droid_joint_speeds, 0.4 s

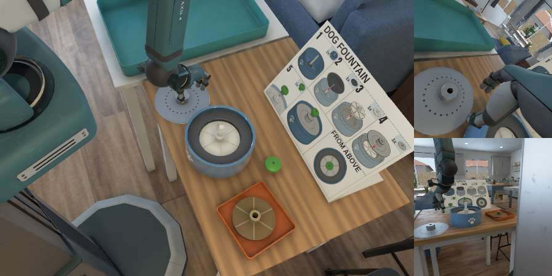R joints -4 76 118 -50 -1, 462 40 108, 0 -1 -100, 100 7 0, 60, tips 15 9 124, 22 84 125, 4 85 125. Torso joints 942. Base. Camera 55 -404 921, 36 32 -88, 71 -70 3

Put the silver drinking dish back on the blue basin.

[-0.27, 0.32, -0.41, 0.09, 0.00, 0.37, 0.000, 0.000, 0.000, 0.000, 0.000, 0.000, 0.000, 0.000, 0.000, 0.000, 0.000, 0.000, 0.000]
